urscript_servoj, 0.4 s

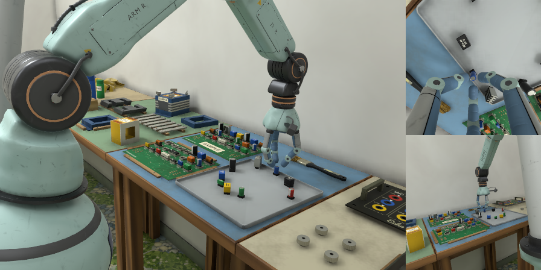R joints -4 35 91 -1 44 -119, 522 41 46, 0 0 -100, -57 82 0, 19, tips 0 -17 147, 15 9 147, -15 9 147. Torso joints 222. Base. Camera -108 -641 411, 48 82 -31, 87 -49 3
servoj([-0.0751, 0.6194, 1.5865, -0.0186, 0.7625, -2.0841])
rq_move(221)
set_thumb([0.000, -0.017, 0.147])
set_index([0.015, 0.009, 0.147])
set_middle([-0.015, 0.009, 0.147])
set_torso([0.222])
set_base([0.000, 0.000, 0.0000])

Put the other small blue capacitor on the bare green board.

servoj([-0.0780, 0.6393, 1.5966, -0.0271, 0.7268, -2.0815])
